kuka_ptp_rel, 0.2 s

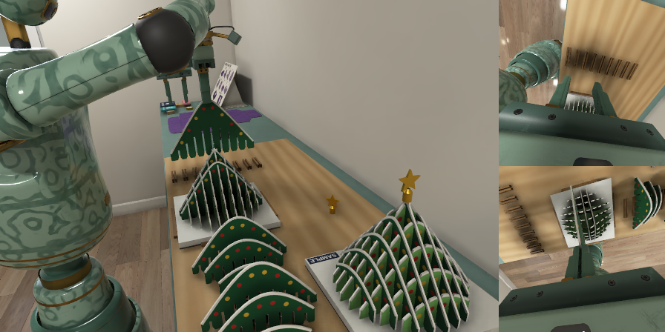R joints 113 15 -81 91 -120 128 32, 439 -28 326, 0 -1 -100, 0 -100 1, 2. L joints 112 64 -85 123 151 -127 16, 380 280 277, 0 0 -100, 100 0 0, 40. Torso joints 345. Base. Camera 347 -852 472, 20 90 -38, 97 -25 -8

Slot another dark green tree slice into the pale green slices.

R: PTP_REL {A1 -2.23, A2 0.30, A3 -0.28, A4 1.55, A5 -0.89, A6 -1.69, A7 1.78}
R: GRIP(0.0)
L: PTP_REL {A1 0.01, A2 -0.05, A3 -0.01, A4 -0.02, A5 0.01, A6 0.00, A7 0.03}
